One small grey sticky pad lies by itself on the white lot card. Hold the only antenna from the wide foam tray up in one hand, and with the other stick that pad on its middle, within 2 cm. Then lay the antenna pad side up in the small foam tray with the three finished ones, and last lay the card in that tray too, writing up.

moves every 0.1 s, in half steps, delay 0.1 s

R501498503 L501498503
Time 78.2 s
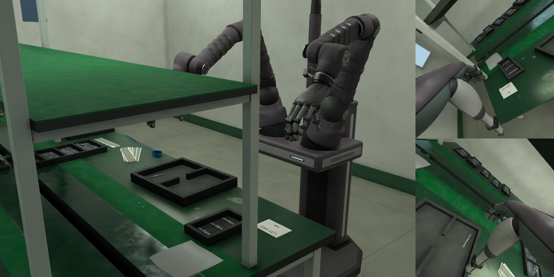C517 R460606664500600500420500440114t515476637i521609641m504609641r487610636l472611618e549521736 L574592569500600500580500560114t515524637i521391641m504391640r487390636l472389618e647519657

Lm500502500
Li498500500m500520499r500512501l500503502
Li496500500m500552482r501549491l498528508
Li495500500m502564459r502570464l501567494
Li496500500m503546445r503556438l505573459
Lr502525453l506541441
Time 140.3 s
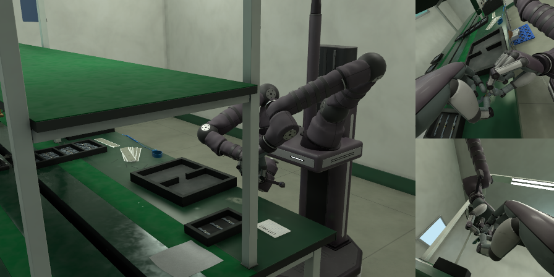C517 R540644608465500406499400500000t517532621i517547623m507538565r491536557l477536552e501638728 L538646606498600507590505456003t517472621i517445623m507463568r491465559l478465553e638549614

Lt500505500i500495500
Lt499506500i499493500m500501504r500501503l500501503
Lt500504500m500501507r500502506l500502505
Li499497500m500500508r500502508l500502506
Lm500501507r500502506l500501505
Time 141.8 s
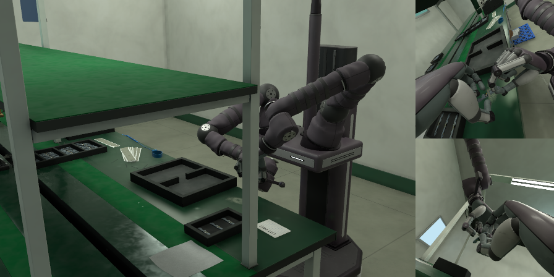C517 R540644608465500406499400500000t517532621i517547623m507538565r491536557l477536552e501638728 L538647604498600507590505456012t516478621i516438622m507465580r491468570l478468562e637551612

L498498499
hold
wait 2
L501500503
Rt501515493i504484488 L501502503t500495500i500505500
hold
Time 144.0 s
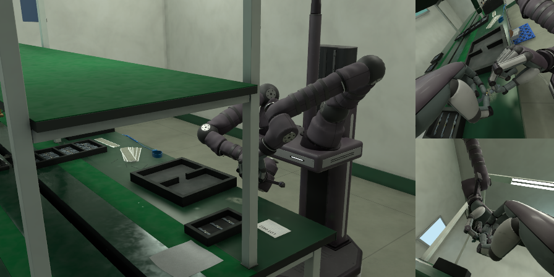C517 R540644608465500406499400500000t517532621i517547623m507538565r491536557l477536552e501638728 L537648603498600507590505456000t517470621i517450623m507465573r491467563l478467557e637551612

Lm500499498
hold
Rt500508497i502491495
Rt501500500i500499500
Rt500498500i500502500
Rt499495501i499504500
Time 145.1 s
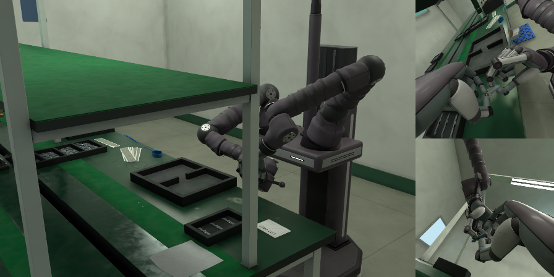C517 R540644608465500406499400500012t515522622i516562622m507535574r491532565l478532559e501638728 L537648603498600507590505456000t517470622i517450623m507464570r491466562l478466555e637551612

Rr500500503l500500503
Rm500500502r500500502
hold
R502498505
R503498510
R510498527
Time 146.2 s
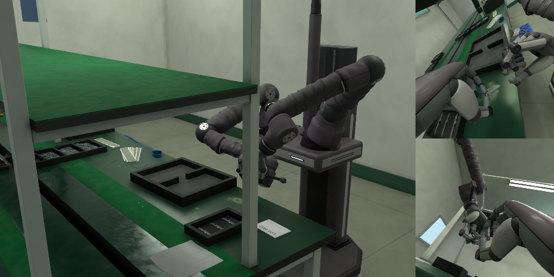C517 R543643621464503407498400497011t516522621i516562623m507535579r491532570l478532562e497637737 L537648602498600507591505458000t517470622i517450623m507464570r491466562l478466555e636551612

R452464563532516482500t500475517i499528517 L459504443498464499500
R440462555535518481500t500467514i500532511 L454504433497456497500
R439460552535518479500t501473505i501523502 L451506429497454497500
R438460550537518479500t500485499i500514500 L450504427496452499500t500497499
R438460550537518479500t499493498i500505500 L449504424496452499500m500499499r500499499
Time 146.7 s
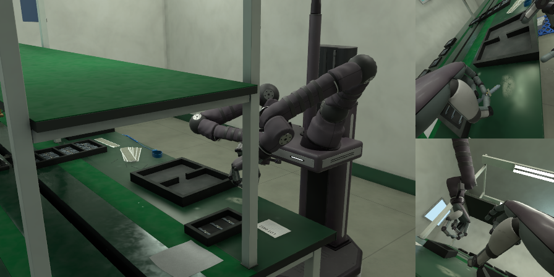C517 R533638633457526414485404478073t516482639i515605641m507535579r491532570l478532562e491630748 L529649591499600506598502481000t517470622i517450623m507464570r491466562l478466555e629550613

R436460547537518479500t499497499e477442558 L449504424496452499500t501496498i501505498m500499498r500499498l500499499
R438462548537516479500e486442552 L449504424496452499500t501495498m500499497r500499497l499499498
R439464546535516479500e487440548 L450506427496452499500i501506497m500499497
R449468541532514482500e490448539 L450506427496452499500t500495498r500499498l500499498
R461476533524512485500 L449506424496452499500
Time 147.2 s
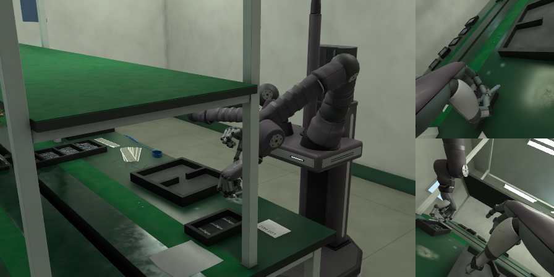C517 R518632644453556432467417455082t515476637i515610640m507535579r491532570l478532562e486615761 L518651574499600504598501518000t517470621i517450623m507462567r491465559l477465553e612550616

R475484521516508491500 L449504424494452498500m500500499
R487490512 L449504424494452498500
L450504427494454498500
L450504427494454498500
L456504438496460499500
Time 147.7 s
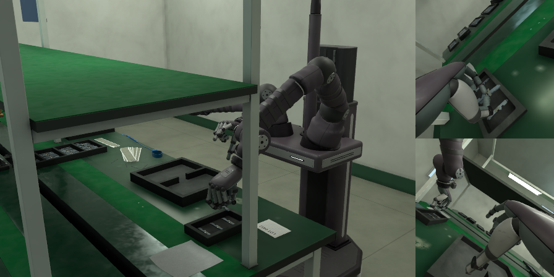C517 R514629648453564439460423449082t515476637i515610640m507535579r491532570l478532562e486612763 L508653558500600502587500549000t517469621i517450623m507462566r491464558l477464552e593555621

R502500501 L466502454496470499500
L478500471496480499500
Li501505497
L496498494t500498499i500503498
Lt500499500m500501502r500501501l500501501
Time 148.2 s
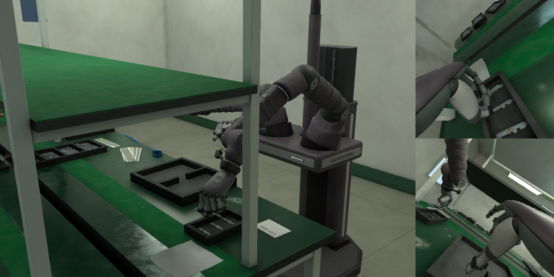C517 R514629648453564440460423449082t515476637i515610640m507535579r491532570l478532562e486612763 L502653549500600500577500564000t517469621i517450623m507462566r491464558l477464552e584560624

Lm500501503r500501503l500501502
Lm500501504r500501503l500501503
Lt500498499l500501502
hold
R502498501
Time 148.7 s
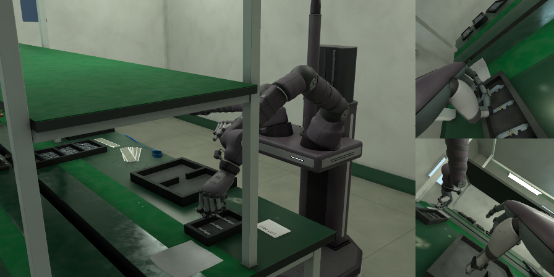C517 R514629648453564440460423449082t515476637i515610640m507535579r491532570l478532562e486612763 L502653549500600500577500564000t517470622i517450623m507464570r491465561l477466555e584560624

hold
hold
hold
R502500501
hold
Lm500500501r500501501l500500501
R502498501
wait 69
L501504503
L501510503
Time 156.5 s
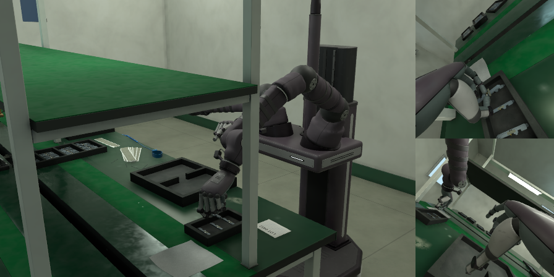C517 R514630647453564440460423449082t515476637i515610640m507535579r491532570l478532562e486612763 L502653549500600500577500564000t517470621i517450623m507464571r491466562l477466556e584560624

L502518505502498501500
L502524505
L502528505
L502530505
L501530504
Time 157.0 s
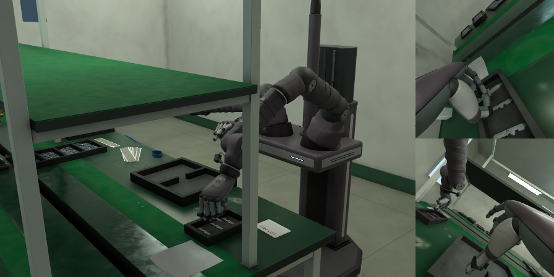C517 R514630647453564440460423449082t515476637i515610640m507535579r491532570l478532562e486612763 L502658550500600501576499565000t517470621i517450623m507464571r491466562l477466556e583562623

L501528504
L501528503
L501524503
L502518501
L502510501
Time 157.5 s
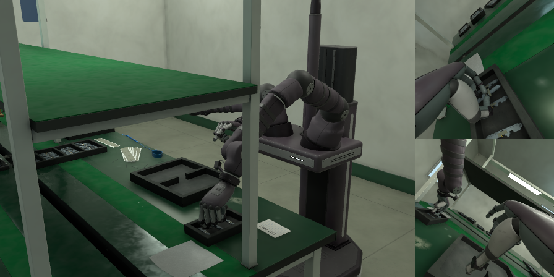C517 R514630647453564440460423449082t515476637i515610640m507535579r491532570l478532562e486612763 L502664550500600501576499565000t517470621i517450623m507464571r491466562l477466556e581565623

L502506501
hold
hold
hold
hold
hold
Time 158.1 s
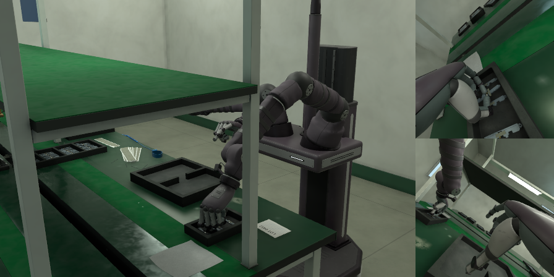C517 R514630647453564440460423449082t515476637i515610640m507535579r491532570l478532562e486612763 L502665550500600501576500565000t517470621i517450623m507464571r491466562l477466556e581565623

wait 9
Lt500499499i500502499
Lt500499500i500501500
Lt500502500i500498500
Lt500504501i500496500
Lt500504500
Lt499501500i499496500m500501502r500501502l500501501
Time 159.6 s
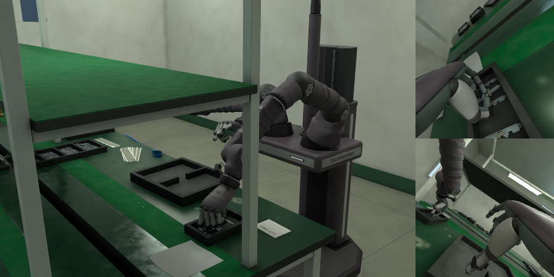C517 R514630647453564440460423449082t515476637i515610640m507535579r491532570l478532562e486612763 L502665550500600501576500565003t517473622i517446623m507464571r491466562l477466556e581565623

Ll500501502
Lt500499500m500501504r500501504l500501503
L501496503m500500505r500501505l500501504
L501492503i500500499m500500505r500501505l500501504
L501482503t500503500i500497499
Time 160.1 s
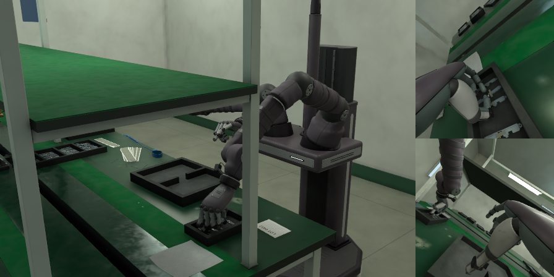C517 R514630647453564440460423449082t515476637i515610640m507535579r491532570l478532562e486612763 L502665550500600501576500565004t516473622i516443623m507465576r491468567l477468560e581565623

L502470501m499500503
L500458500t499509500i499492500r500500501
L502446501t499511501i499490500
L501446503t499508500
L501460503l500500501
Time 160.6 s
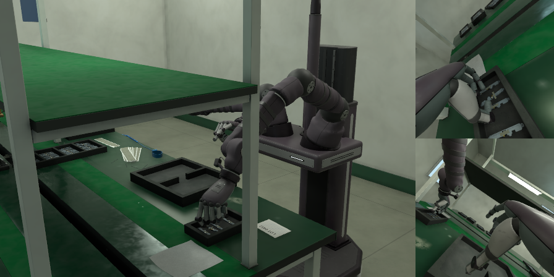C517 R514630647453564440460423449082t515476637i515610640m507535579r491532570l478532562e486612763 L502659550500600500576500565017t516482622i515434623m506465580r491468570l477468562e582562623

hold
hold
hold
hold
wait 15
L520496503t500507506i500489510
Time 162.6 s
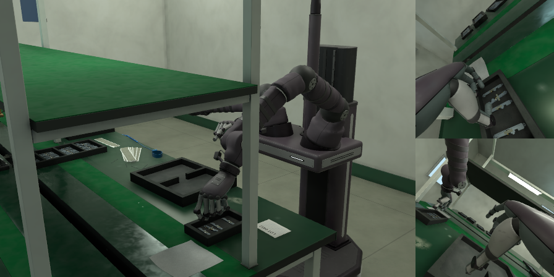C517 R514630647453564440460423449082t515476637i515610640m507535579r491532570l478532562e486612763 L502655550500600501576500565022t515485622i515431623m506465580r491468570l477468563e583560624

L541494504499502502500t499512513i500487513
L572490507499504502500t498510511i500490510
L595488508499506502500t499505506
L609486509500508500500t499501502
L616488510500508500500t499501501
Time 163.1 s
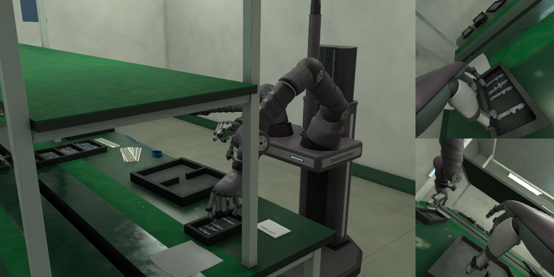C517 R514630647453564439460423449082t515476637i515610640m507535579r491532570l478532562e486612763 L514653551499600500578501563041t514498635i515417636m506465580r491468570l477468563e590553624

L617492510500508500500t501501500
L617498512500508500500
L612512513
L609528511501506498500
L590534509
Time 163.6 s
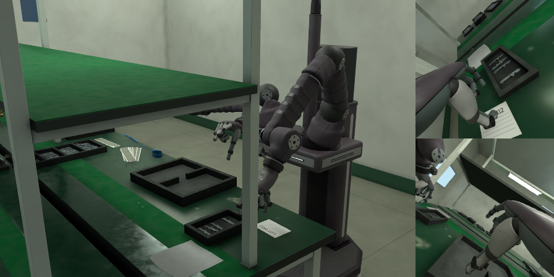C517 R514630647453564439460423449082t515476637i515610640m507535579r491532570l478532562e486612763 L539654553499600499581501559042t515498635i515418636m506465580r491468570l477468563e609543623

L572530507
L543518505
hold
L508502503
hold
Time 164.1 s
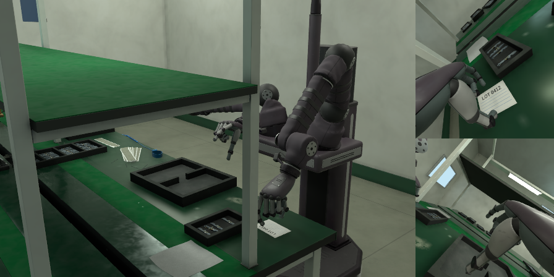C517 R514630647453564440460423449082t515476637i515610640m507535579r491532570l478532562e486612763 L548659554500600500582500558042t515498635i515418636m506465580r491468570l477468563e614542622

hold
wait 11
L501504503
L502512501
L501524503
L502530501500502500500
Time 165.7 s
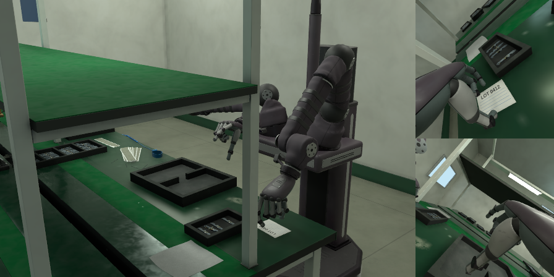C517 R514630647453564440460423449082t515476637i515610640m507535579r491532570l478532562e486612763 L549661554500600500582500558042t515498635i515418636m506465580r491468570l477468563e614543621

L501528503
L502520501
L499510502
L499506502t500498497i500503496
L501508503t500497500i500503500l500500499
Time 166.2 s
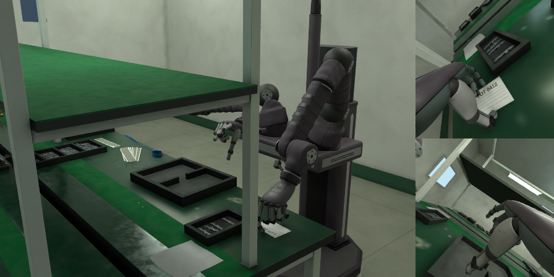C517 R514629647453564440460423449082t515476637i515610640m507535579r491532570l478532562e486612763 L549665554500600500582500557041t515498634i515419635m506465580r491468570l477468563e613545619

L501508503t501493499i501506499m500500497r500499498l500500497
L501510503t501489499i501509499m501500496r500500496
L499514502m501500496r500500496l500499497
Lt500494499m500500496r500499496l500499497
L501512503m500500496r500499496l500499497
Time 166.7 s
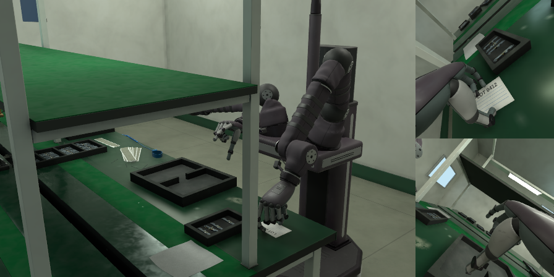C517 R514629648453564439460423449082t515476637i515610640m507535579r491532570l478532562e486612763 L549665554500600500582500557034t515493633i516423634m507465575r491467565l477467559e612546619

Lm500500496l500499497
Lm500500496r500499497l500499497
Li500505499m500500496r500499497l500499497
hold
Lm500499497r500499497l500499498
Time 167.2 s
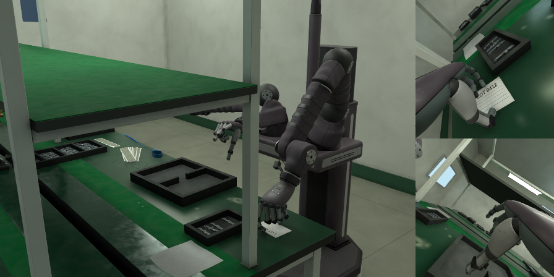C517 R514630647453564440460423449082t515476637i515610640m507535579r491532570l478532562e486612763 L548665554500600500582500557035t515494632i515424633m507465568r491466560l477466554e612546619

hold
hold
Lm500498499r500498499l500499499
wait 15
L503504503
L503498503
L503488503
L503472503500496500500
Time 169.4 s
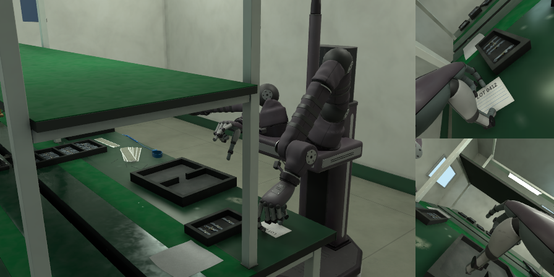C517 R514630647453564440460423449082t515476637i515610640m507535579r491532570l478532562e486612763 L548665554500600500582500557036t515494633i515423634m507462566r491463557l477464552e612545619

L501442503500484500500
L499418502500470500500
L492414504500460500500i501506498
L486426503500456500500t500494499
L475450504500454500500
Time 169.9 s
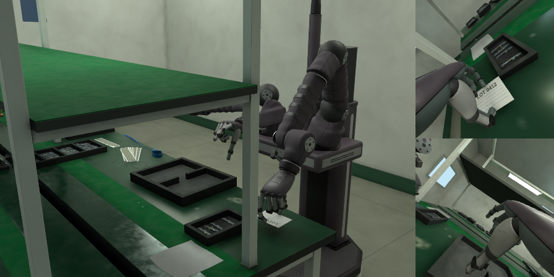C517 R514629647453564440460423449082t515476637i515610640m507535579r491532570l478532562e486612763 L548653555500600501572500570036t515493633i515423634m507462566r491463557l477464552e605537631

L465472502498452499500
L459484502498452499500
L456490503498452499500
L456492503498454499500
L456494505498454499500
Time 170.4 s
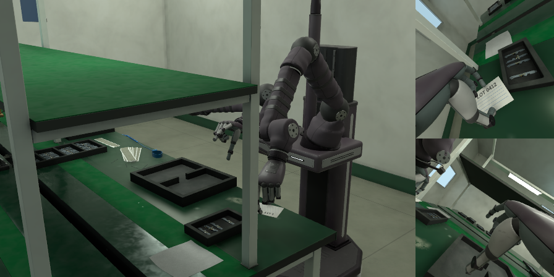C517 R514630647453564440460423449082t515476637i515610640m507535579r491532570l478532562e486612763 L541648555500600501545499589036t515493632i516423633m507462566r491463557l477464552e582539646

L456496505498454499500
L456496505498452499500e418554556
L456496505498452499500e428558546
L456496505498454499500e435560538
L458498504500454500500
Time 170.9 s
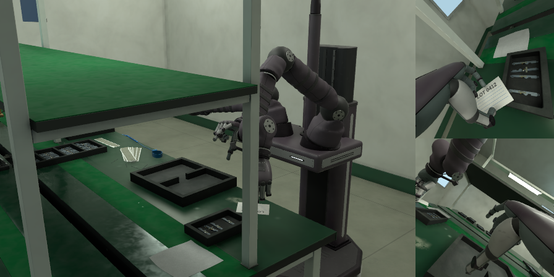C517 R514630648453564440460423449082t515476637i515610640m507535579r491532570l478532562e486612763 L532648555500600500513500599036t515493632i516423633m507462566r491463557l477464552e566550658

L457498506500454500500
L458498504500454500500
L457498506500454500500
L457498506501454498500
L458498504501454498500
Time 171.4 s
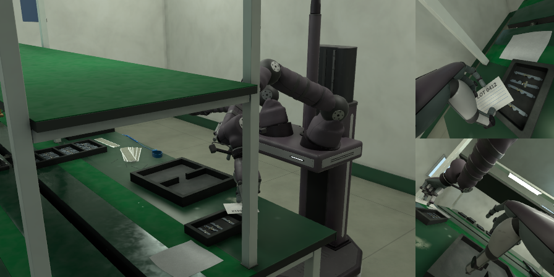C517 R514630648453564440460423449082t515476637i515610640m507535579r491532570l478532562e486612763 L523648556499600500483500599036t515493632i516423633m507462566r491463557l477464552e558559661

L458498504500452500500
L458498504500454500500
L460498505500454500500
L462496505500458500500
L471498504500466500500
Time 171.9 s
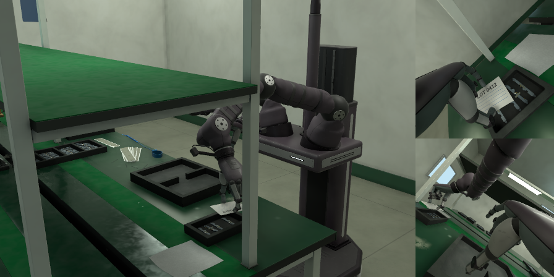C517 R514630648453564440460423449082t515476637i515610640m507535579r491532570l478532562e486612763 L513647557500600500449500586036t515493632i516423633m507462566r491463557l477464552e553575655

L480498503500476500500
L490498503500486500500
hold
hold
hold
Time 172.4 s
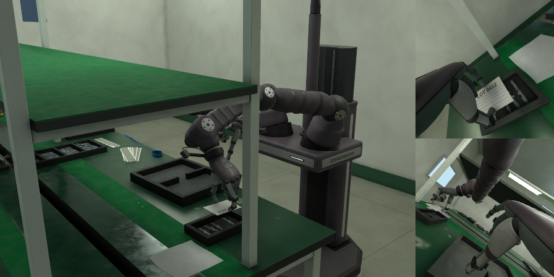C517 R514630648453564439460423449082t515476637i515610640m507535579r491532570l478532562e486612763 L510647557500600500437500578036t515493632i516423633m507462566r491463557l477464552e553581650

hold
hold
hold
hold
hold
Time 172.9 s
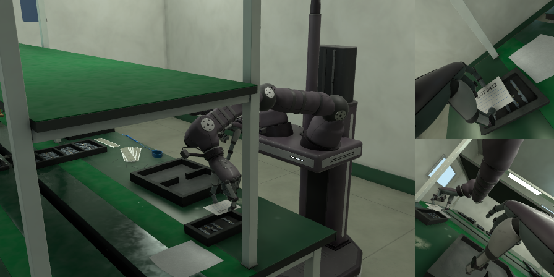C517 R514630648453564439460423449082t515476637i515610640m507535579r491532570l478532562e486612763 L510647557500600500437500578036t515493632i516423633m507462566r491463557l477464552e553581650

hold
hold
hold
hold
hold
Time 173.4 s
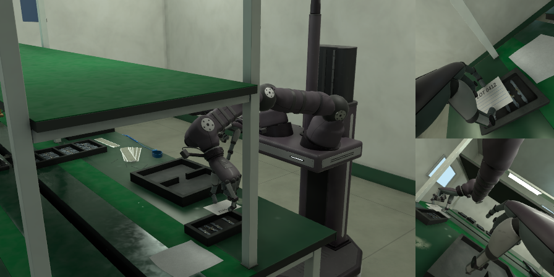C517 R514630648453564439460423449082t515476637i515610640m507535579r491532570l478532562e486612763 L510647557500600500437500578036t515493632i516423633m507462566r491463557l477464552e553581650

hold
Lt502494499
hold
hold
hold
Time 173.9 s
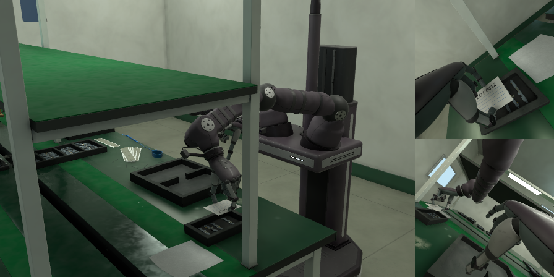C517 R514630648453564439460423449082t515476637i515610640m507535579r491532570l478532562e486612763 L510647557500600500437500578036t517493632i516423633m507462566r491463557l477464552e553581650

hold
Lt499494500i500507498
hold
hold
hold
hold
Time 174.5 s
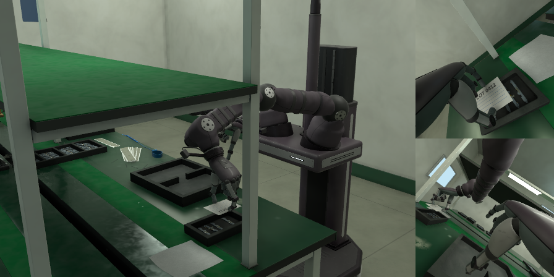C517 R514630648453564439460423449082t515476637i515610640m507535579r491532570l478532562e486612763 L510647557500600500437500578036t516494632i515423633m507462566r491463557l477464552e553581650

hold
hold
hold
hold
hold
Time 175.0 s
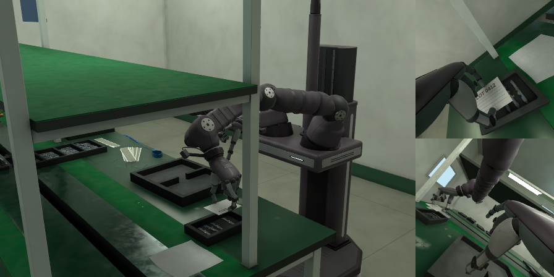C517 R514630648453564439460423449082t515476637i515610640m507535579r491532570l478532562e486612763 L510647557500600500437500578036t516494632i515423633m507462566r491463557l477464552e553581650

hold
hold
hold
hold
hold
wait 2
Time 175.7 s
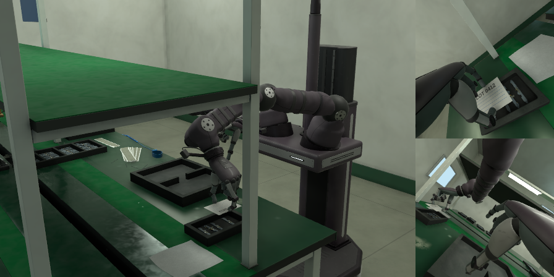C517 R514630648453564439460423449082t515476637i515610640m507535579r491532570l478532562e486612763 L510647557500600500437500578036t516494632i515423633m507462566r491463557l477464552e553581650

hold
Lt499493499
hold
hold
hold
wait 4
